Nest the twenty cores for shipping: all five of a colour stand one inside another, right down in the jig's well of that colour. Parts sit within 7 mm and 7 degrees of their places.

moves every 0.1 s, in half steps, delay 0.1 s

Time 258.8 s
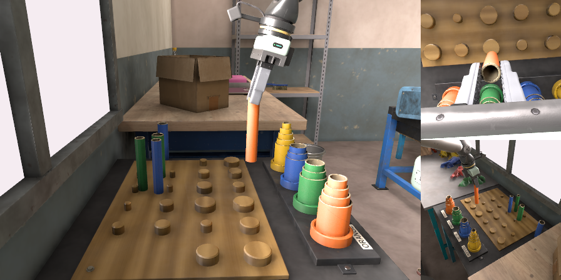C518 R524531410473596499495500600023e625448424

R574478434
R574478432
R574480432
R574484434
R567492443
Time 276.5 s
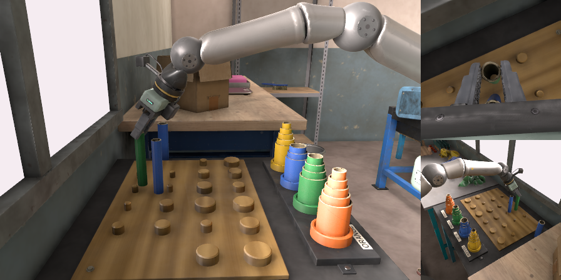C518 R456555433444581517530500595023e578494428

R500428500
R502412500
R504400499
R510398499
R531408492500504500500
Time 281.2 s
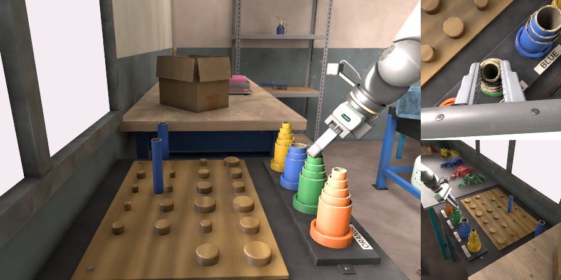C518 R556558409453581535560501580023e639444417

hold
R498502500500502500515
hold
R500502500500500500500
hold
R500492500
R498480500
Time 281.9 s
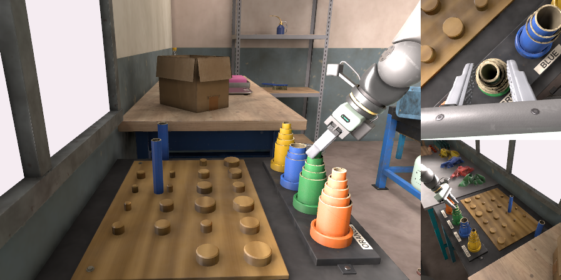C518 R556558410453581535561501579038e638445417

R491470507
R478466519502498500500
R458472538502498500513
R437480557500496502500
R422490569500496502500
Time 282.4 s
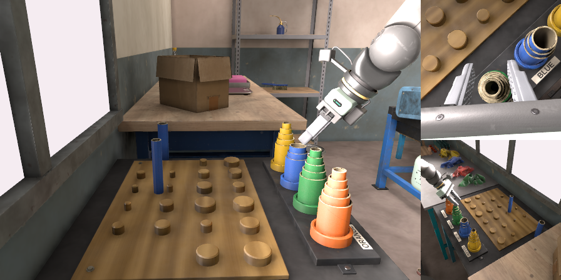C518 R551551414453581535560500580051e640444420

R418494571500496502500
R418498571502496502500
R419500573502496502500
R419502573500496502500
R419502573500496502500
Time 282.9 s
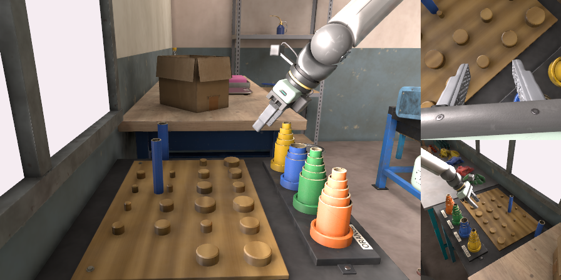C518 R529550433451580534557500582051e628447422

R418502571500496502500
R418504569500494502500
R418504571
R418504571502496502500
R418506571502494502500
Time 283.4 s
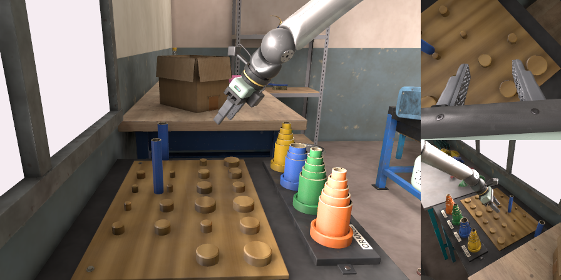C518 R506550454449580532553500585051e612455430

R418506571
R418506571500496502500
R418506571500494502500
R418506571
R418508569500496502500
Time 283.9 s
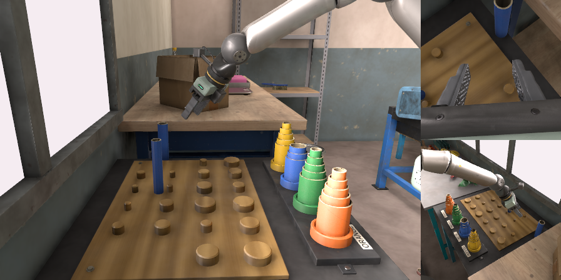C518 R485552472447579531550500587051e596469445

R422510567501494504500
R428512564
R442512550502498502500
R462512531502498502500
R482506514
